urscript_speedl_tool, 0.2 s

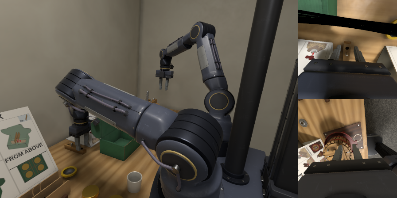R 110 179 1049, 0 100 0, 85 0 -53, 32. L -313 439 707, 0 100 0, -38 0 -93, 43. Base. Camera 482, 1 24 97, 100 -6 0

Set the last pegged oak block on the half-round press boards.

speedl(in_tool([0.000, 0.000, 0.000, 0.00, 0.00, 0.00]), a=5) # right
rq_move(181) # right
speedl(in_tool([-0.001, 0.005, 0.079, -0.01, 0.01, -0.04]), a=5) # left
rq_move(156) # left
set_base([0.000, 0.000, 0.00])
